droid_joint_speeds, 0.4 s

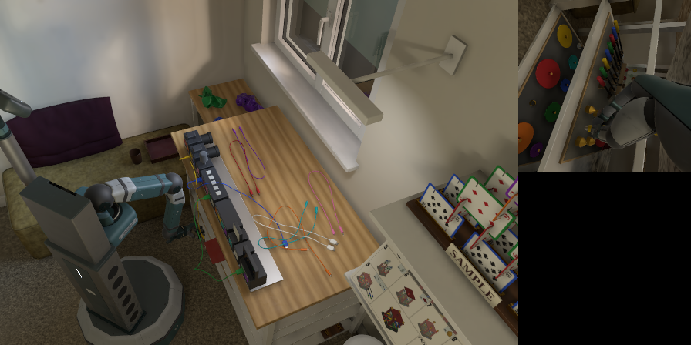R joints 25 107 90 -69 -59, 428 -198 386, 18 -66 -73, 95 30 -3, 0, tips 16 39 123, 21 48 124, 4 56 125. Torso joints 554. Base. Camera -577 -974 2351, 61 27 -75, 44 -90 4

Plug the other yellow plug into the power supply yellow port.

[0.00, 0.00, 0.00, 0.00, 0.00, 0.99, -0.001, -0.003, 0.001, -0.001, -0.007, 0.000, 0.002, -0.007, -0.002, 0.000, 0.000, 0.000, 0.000]
